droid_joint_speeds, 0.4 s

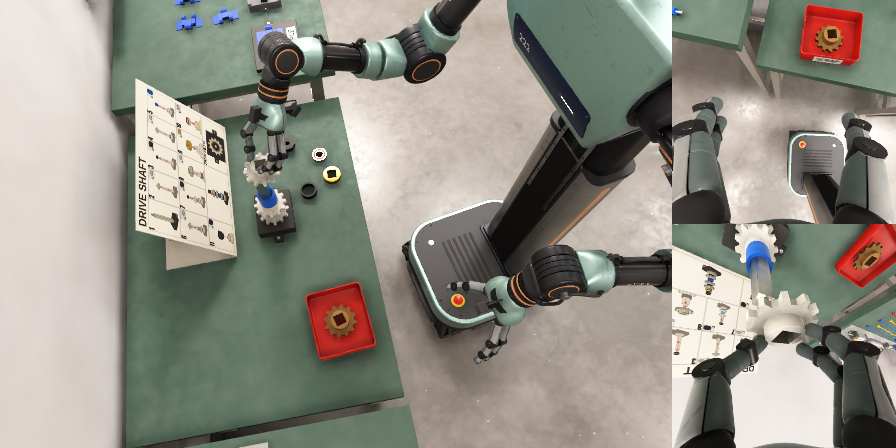R joints 23 4 95 27 -87 -110, 626 -173 296, 47 38 -80, -47 87 14, 35, tips 0 -27 145, 12 30 147, -12 21 145. L joints -39 24 138 9 -68 109, 331 280 203, 50 0 -87, 0 -100 0, 126, tips 0 75 145, 12 -74 147, -12 -74 147. Torso joints 858. Base. Camera 578 391 1155, -7 -39 -92, -94 32 -7

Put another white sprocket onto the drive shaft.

[0.10, 0.04, -0.17, 0.02, 0.05, -0.01, 0.84, 0.000, 0.000, 0.000, 0.000, 0.000, 0.000, 0.000, 0.000, 0.000, 0.00, 0.00, 0.00, 0.00, 0.00, 0.00, 0.00, 0.000, 0.000, 0.000, 0.000, 0.000, 0.000, 0.000, 0.000, 0.000, 0.000, 0.000, 0.000, 0.000]
